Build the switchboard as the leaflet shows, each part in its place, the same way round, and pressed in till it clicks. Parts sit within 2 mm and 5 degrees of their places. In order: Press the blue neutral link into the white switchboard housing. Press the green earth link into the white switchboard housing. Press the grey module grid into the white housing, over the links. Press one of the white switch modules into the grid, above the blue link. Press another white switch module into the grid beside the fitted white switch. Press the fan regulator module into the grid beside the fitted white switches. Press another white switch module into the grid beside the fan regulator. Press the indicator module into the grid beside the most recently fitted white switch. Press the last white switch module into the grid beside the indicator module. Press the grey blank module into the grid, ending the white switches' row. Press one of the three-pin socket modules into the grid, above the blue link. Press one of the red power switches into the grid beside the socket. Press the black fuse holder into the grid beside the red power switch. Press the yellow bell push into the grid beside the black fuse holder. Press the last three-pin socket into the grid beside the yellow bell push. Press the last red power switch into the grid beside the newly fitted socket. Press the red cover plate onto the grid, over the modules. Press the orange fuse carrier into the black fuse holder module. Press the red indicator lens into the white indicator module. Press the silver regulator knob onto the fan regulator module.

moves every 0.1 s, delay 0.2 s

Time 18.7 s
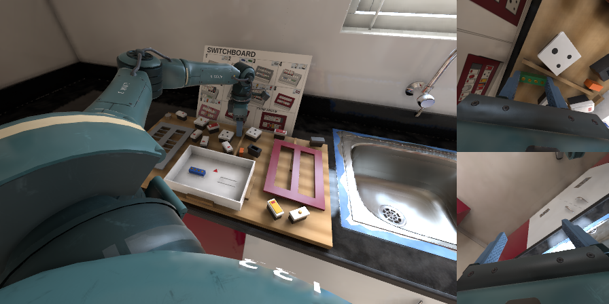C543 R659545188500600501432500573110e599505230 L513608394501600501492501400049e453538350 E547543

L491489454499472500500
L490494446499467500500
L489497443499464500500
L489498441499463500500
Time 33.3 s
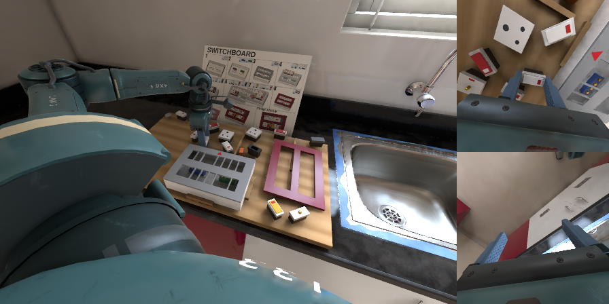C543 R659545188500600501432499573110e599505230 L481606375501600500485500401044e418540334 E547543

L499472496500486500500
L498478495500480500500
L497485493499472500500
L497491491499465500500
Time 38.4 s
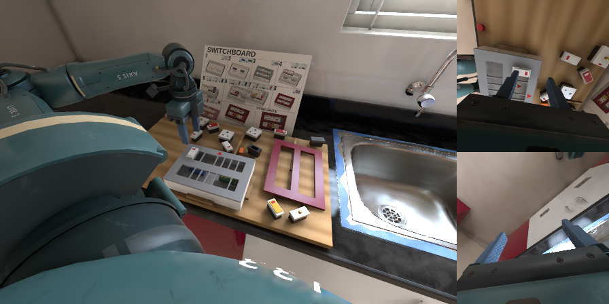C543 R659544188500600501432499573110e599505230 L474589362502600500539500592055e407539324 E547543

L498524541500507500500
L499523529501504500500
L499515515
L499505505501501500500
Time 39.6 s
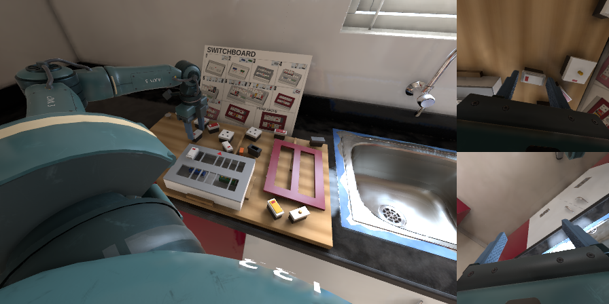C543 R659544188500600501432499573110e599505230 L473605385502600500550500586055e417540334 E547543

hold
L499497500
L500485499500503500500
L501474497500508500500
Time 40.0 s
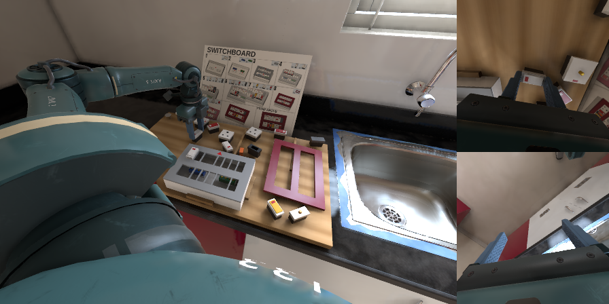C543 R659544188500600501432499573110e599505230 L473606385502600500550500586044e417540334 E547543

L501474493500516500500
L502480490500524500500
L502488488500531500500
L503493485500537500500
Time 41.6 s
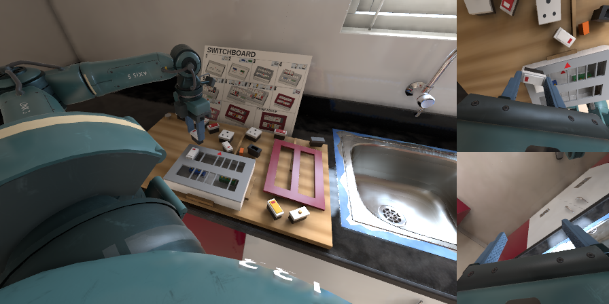C543 R659545188500600501432499573110e599505230 L477590362501600500561499421044e410539327 E547543

L503496484499542500500e497502497
L503498485500539500500e498503497
L503503488500531500500e498502499
L502507491500522500500e498500499
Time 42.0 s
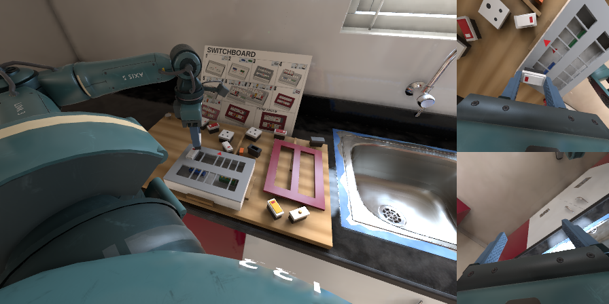C543 R659544188500600501432500573110e599505230 L478588355501600499501499400044e409539326 E547543

L501507496499512500500e499500499
L500503499
hold
hold
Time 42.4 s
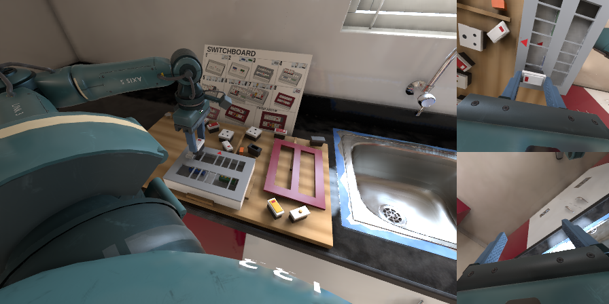C543 R659544188500600501432500573110e599505230 L479589351501600499466500406044e408539325 E547543

hold
L499505500
L499510500
L499511500
L500511500501500499500
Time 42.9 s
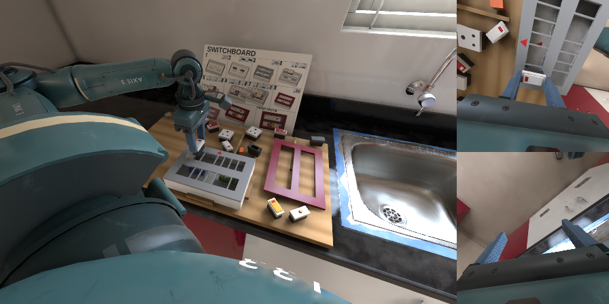C543 R659544188500600501432499573110e599505230 L479590351501600499466499406044e408539325 E547543

L500511500
L500511500
L500516500
L501514500
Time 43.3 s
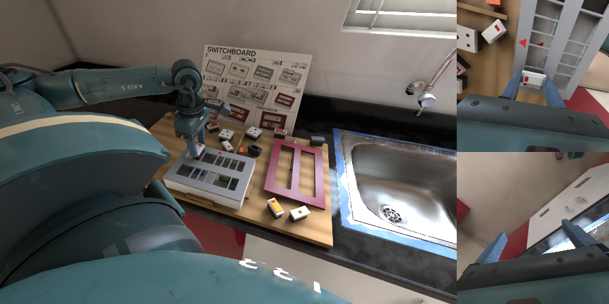C543 R659544188500600501432499573110e599505230 L479594351502600500466501406044e407539325 E547543

L500511499
L500510500
L500511500499500500500
hold
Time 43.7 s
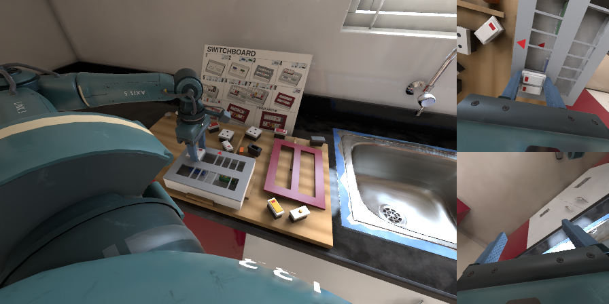C543 R659544188500600501432499573110e599505230 L479599351501600500466501406044e408539325 E547543

hold
L500506500
L500502500500500500510
L500501500500500500508
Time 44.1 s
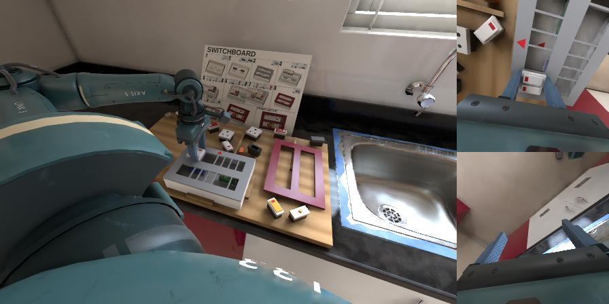C543 R659544188500600501432499573110e599505230 L479600351501600500466500406044e408539325 E547543

hold
hold
L500497500
L500483502500499500500
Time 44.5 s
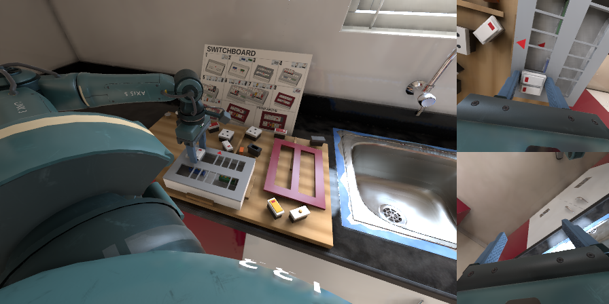C543 R659544188500600501432499573110e599505230 L479600351501600500466500406052e408538325 E547543

L500470505500497500500
L499470511500492500500
L499478518500486500503
L498488528500479500500
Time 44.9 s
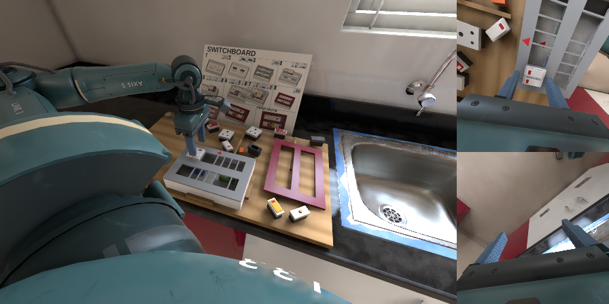C543 R659544188500600501432499573110e599505230 L479591353501600500470500405052e408538325 E547543

L498496536500474500500
L497504544500468500500
L496510550500463500500
L496514553500461500500
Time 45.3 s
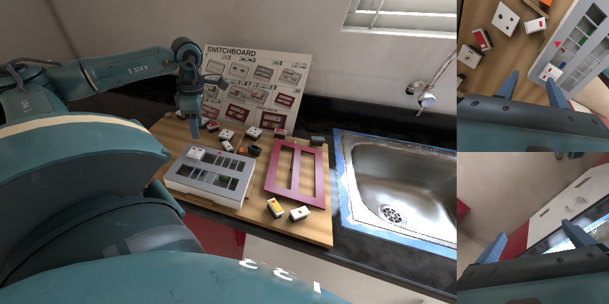C543 R659544188500600501432499573110e599505230 L478587366501600500504500400055e411538328 E547543

L496515554500461500500e524499519
Re500498501 L496514554501461500500e527497520
L496514551501462501500e530498519
L497516542501469501500
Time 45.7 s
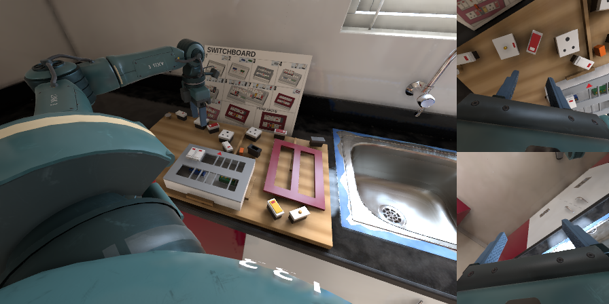C543 R659545188500600501432499573110e599505230 L476593390502600498560498420055e420540336 E547543

L498518529501479500500
L499512515502489500500
hold
hold
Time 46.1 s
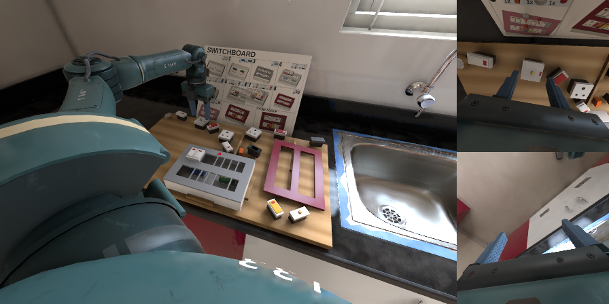C543 R659545188500600501432499573110e599505230 L475600406502600499587498451055e432540343 E547543

hold
L500510500
L500519500
L500515500
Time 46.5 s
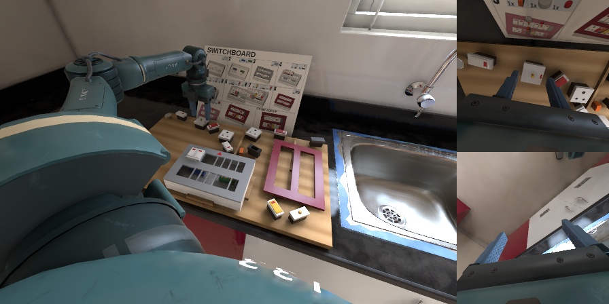C543 R659545188500600501432499573110e599505230 L475601406502600501587499451055e432540343 E547543

L500506500500500500478
hold
hold
hold
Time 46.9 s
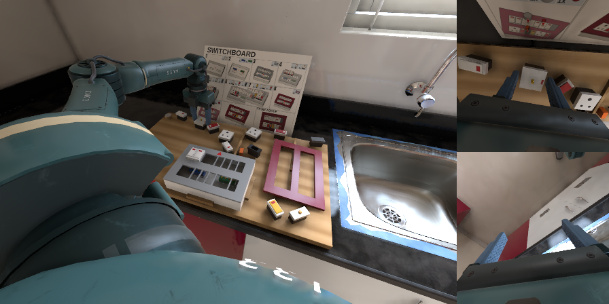C543 R659545188500600501432499573110e599505230 L475606406501600500587499451050e433541344 E547543

hold
hold
L500497499
L500484496500497500500
L501470492500493500500
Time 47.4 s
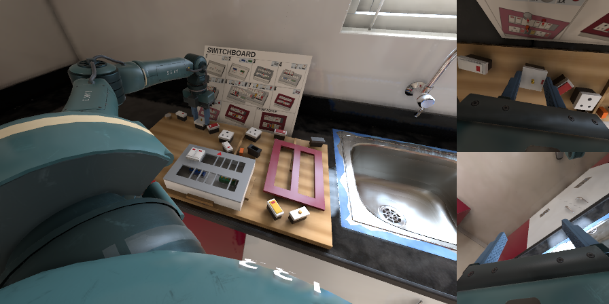C543 R659545188500600501432499573110e599505230 L475606406501600500587499451044e433541344 E547543

L503468484500486500500
L506473476499479500500
L508481467499472500500
L509488459499465500500
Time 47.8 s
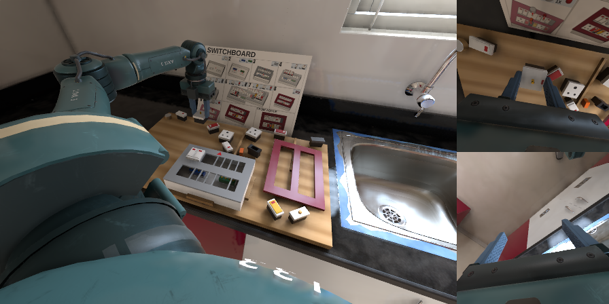C543 R659545188500600501432499573110e599505230 L476594400501600501594499466044e429539342 E547543

L510493453499459500500
L511496450499456500500
L511497448499455500500
L511497447499455500500
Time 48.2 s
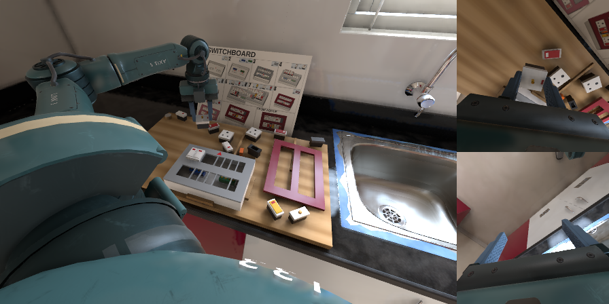C543 R659545188500600501432499573110e599505230 L480589382501600500598499521044e421539336 E547543

L511498447499455500500
L511499449499457500500
L509503459499464500500
L506508471499474500500
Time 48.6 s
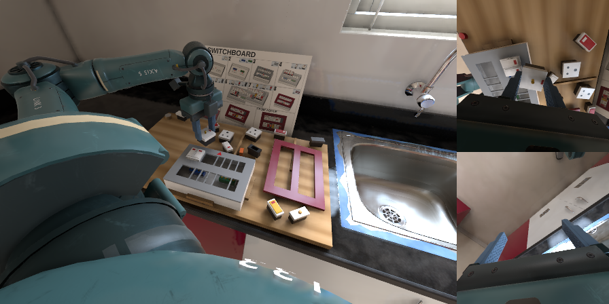C543 R659545188500600501432500573110e599505230 L485588359501600501562499578044e415539332 E547543

L504507484499486499500
hold
hold
L500501500
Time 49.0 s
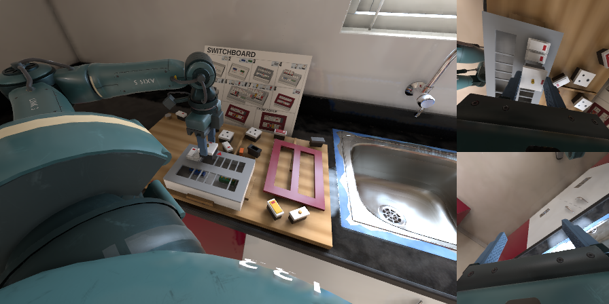C543 R659545188500600501432499573110e599505230 L487590348501600500534500594044e413539330 E547543

hold
L500500500
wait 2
L500505500
L499510500
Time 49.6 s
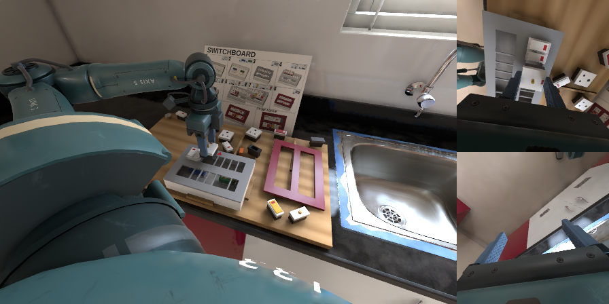C543 R659545188500600501432499573110e599505230 L487590348501600500534500594044e413539330 E547543

L499511500
L500511500
L500511500
L500511500
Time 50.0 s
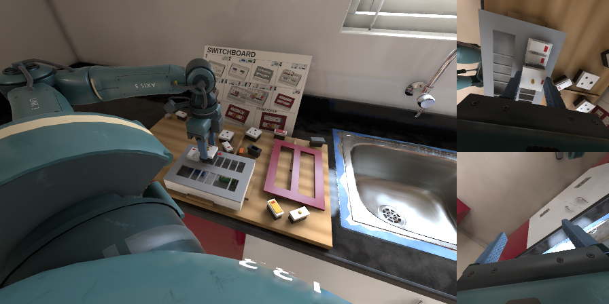C543 R659545188500600501432499573110e599505230 L487594348501600500534500594044e413539330 E547543

L500511500
L500511500
L500511500
L500511500
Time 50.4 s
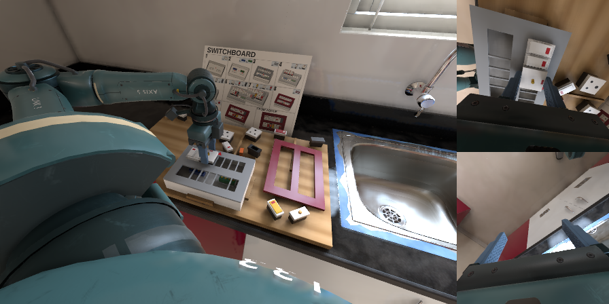C543 R659545188500600501432499573110e599505230 L487599348501600500534500594044e413539330 E547543

L500512500
hold
L500511500499500500500
hold
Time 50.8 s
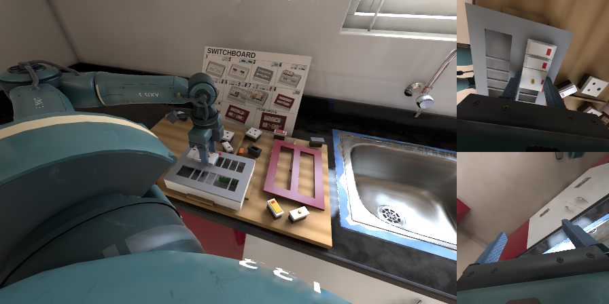C543 R659545188500600501432499573110e599505231 L487601349501600500534500594044e413539331 E547543

L500510500
L500506500
L500501500500500500510
L500501500500500500508
hold
L500499499
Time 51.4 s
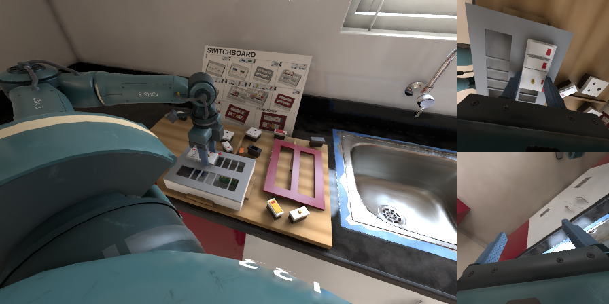C543 R659545188500600501432499573110e599505230 L487600348501600500534500594049e413539330 E547543

L500496500
L500483502500501500500
L498470504500503500500
L495470510500507500500
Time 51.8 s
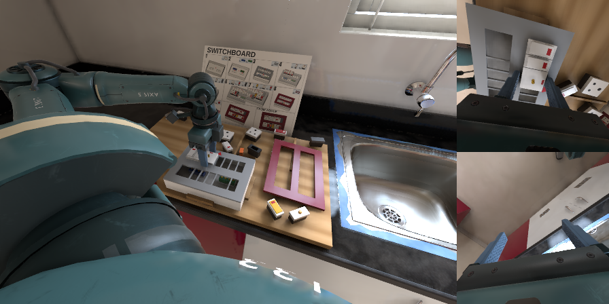C543 R659545188500600501432500573110e599505230 L487600348501600500534500594052e413539330 E547543

L492477517500512500503
L487486525500518500500
L484493533500523500500
L481501540500529500500
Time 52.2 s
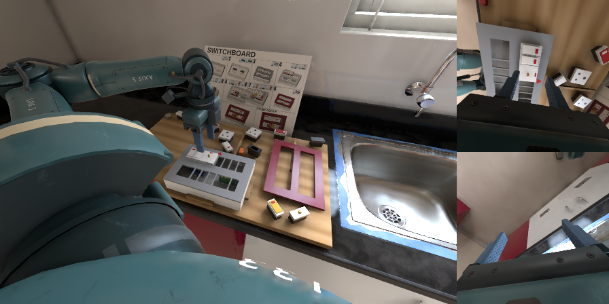C543 R659545188500600501432499573110e599505230 L485588352501600500544499590052e412538330 E547543

L478507546500533500500
L476509548501535500500
L476510549501536500500
L476510549501536500500
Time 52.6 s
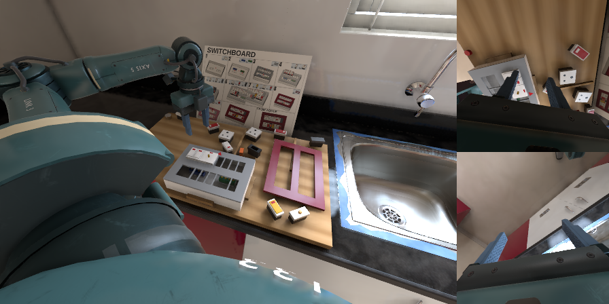C543 R659545188500600501432499573110e599505230 L477587370502600499577499564055e412538329 E547543

L476510549501535501500
L476510549501535501500
L476510549501536500500
L477510549501535500500e527503519
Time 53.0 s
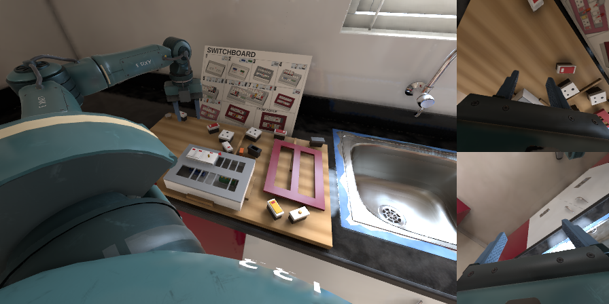C543 R659545188500600501432499573110e599505230 L466592391502600499599498515055e417539333 E547543

L478511547501533500500e534502521
L482513538501527500500e534503519
L487515527502520501500
L494510515502511501500
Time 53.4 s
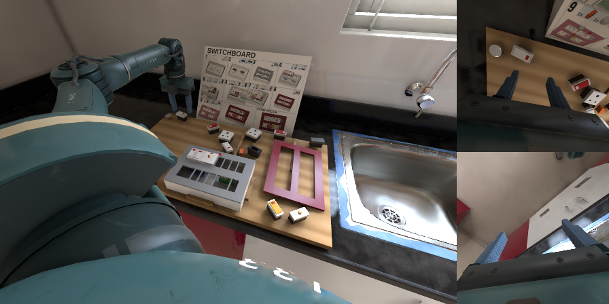C543 R659545188500600501432499573110e599505230 L456597412502600499593497463055e429541342 E547543

hold
L500501501
hold
L500502500
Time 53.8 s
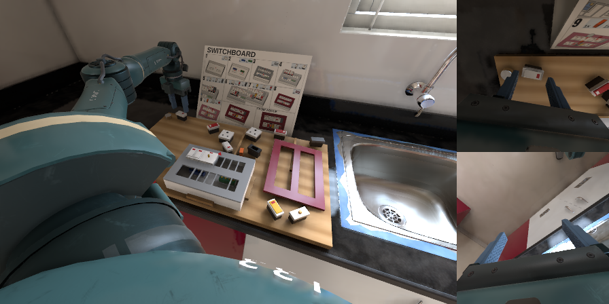C543 R659545188500600501432500573110e599505230 L452600420502600500584499446055e438542346 E547543

L500509500
L500517501
L500515501
L501507500500500500478
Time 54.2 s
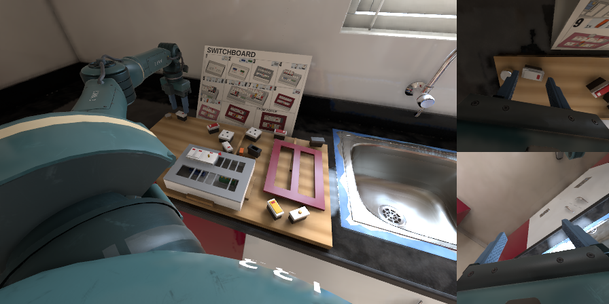C543 R659545188500600501432499573110e599505230 L452602420501600501585499447055e438542346 E547543

hold
hold
hold
L500498500
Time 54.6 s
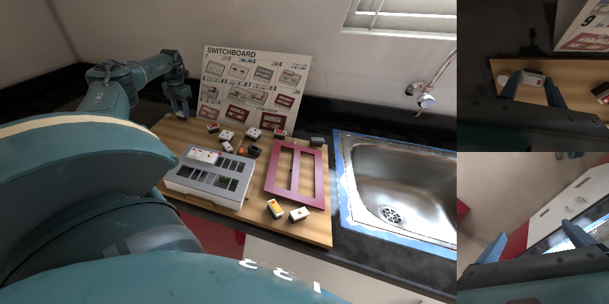C543 R659545188500600501432499573110e599505230 L452606420501600501585499447044e438544346 E547543

L501484498500499500500
L503469495500497500500
L506466489500492500500
L511471481500487500500
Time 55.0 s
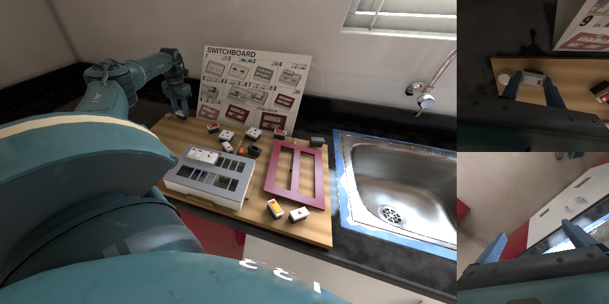C543 R659545188500600501432500573110e599505230 L453603420501600501585499447044e437543345 E547543

L516479472499481500500
L521486464499475500500
L526492457499470499500
L529496451499466499500
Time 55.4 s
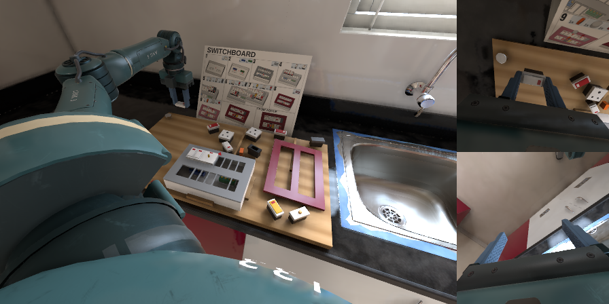C543 R659545188500600501432500573110e599505230 L457590411501600501594499465044e428539341 E547543

L530499448499465500500
L530499447499464500500
L530499448499464499500
L531499448499464499500
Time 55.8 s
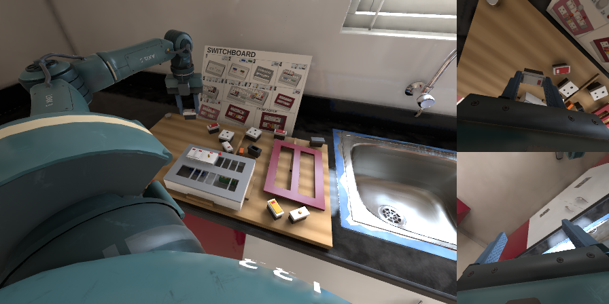C543 R659545188500600501432500573110e599505230 L469588391501600501599499513044e418539334 E547543

L531499448499464500500
L530499449499464500500
L530500450499465499500
L528502452498468499500
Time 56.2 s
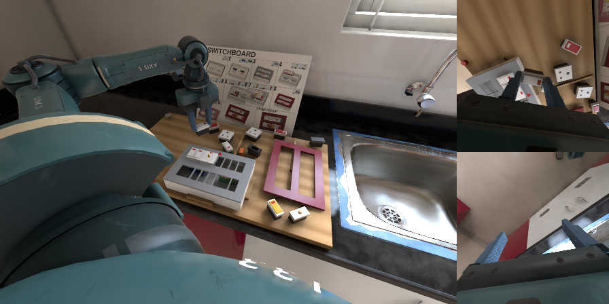C543 R659545188500600501432500573110e599505230 L482587368501600501577499563044e415538332 E547543

L521508464498475500500
L514514477499484500500
L508511488499492499500
L503504496
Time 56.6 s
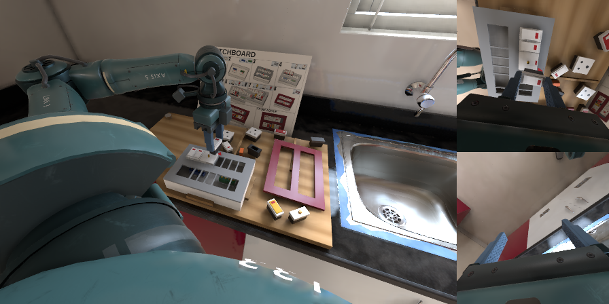C543 R659545188500600501432499573110e599505230 L493588348501600500540500591044e419539335 E547543

hold
hold
hold
L499506500
L499512500
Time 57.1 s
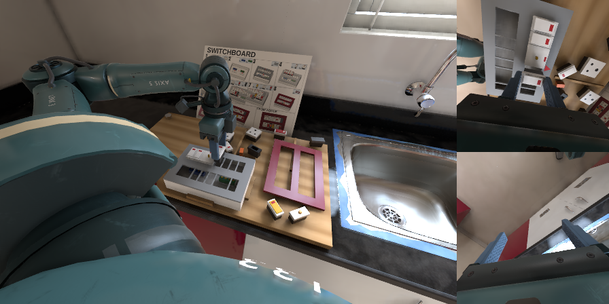C543 R659545188500600501432499573110e599505230 L495591345501600499534500594044e419539336 E547543

L500514500
L500513500
L500513500
L500513500
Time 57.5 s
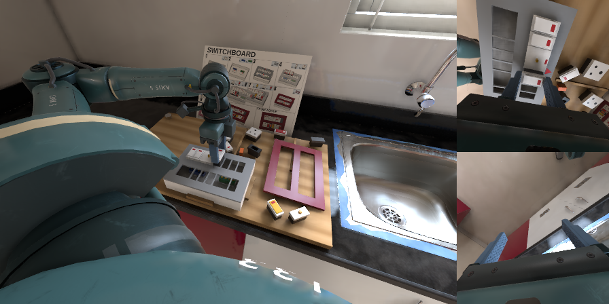C543 R659545188500600501432499573110e599505230 L495595345501600499534500594044e419540335 E547543

L500513500
L500512500
L500511500
hold
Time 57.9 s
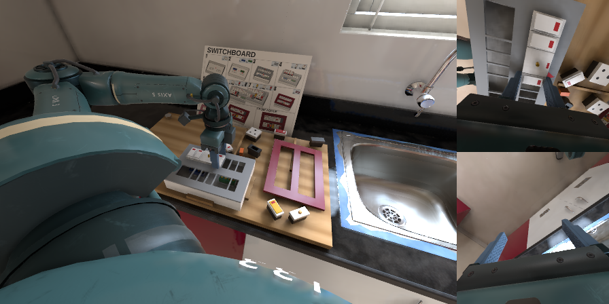C543 R659545188500600501432499573110e599505230 L495600345501600499534500594044e419540336 E547543

hold
L500506500
L500502500500500500510
L500501500500500500508
hold
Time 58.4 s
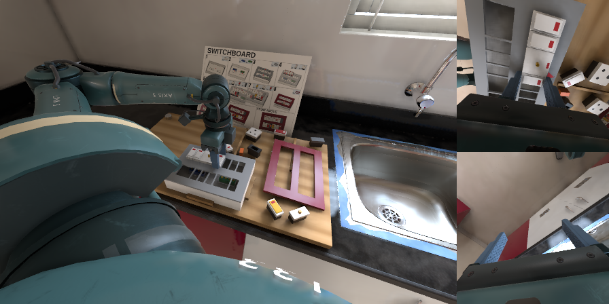C543 R659545188500600501432499573110e599505231 L495600345501600500534500594044e420540336 E547543

L500499500
L501496499
L503484498500502500500
L507472495500504500500
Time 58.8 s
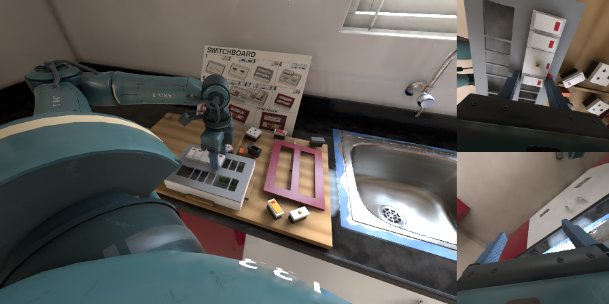C543 R659545188500600501432499573110e599505230 L495601345501600500534500594052e420540336 E547543

L514473489500507500500
L521481483500510500503
L530491477500514500500
L536499471500518500500
